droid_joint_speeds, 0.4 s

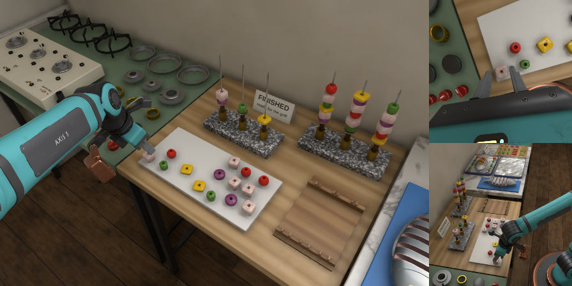R joints -25 -15 125 -15 53 -138, 521 164 70, 35 -6 -93, -17 -98 0, 38. Camera 120 -371 737, 55 41 -73, 54 -84 -6

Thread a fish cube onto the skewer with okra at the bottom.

[0.02, 0.04, 0.14, 0.01, -0.22, -0.12, 0.71]
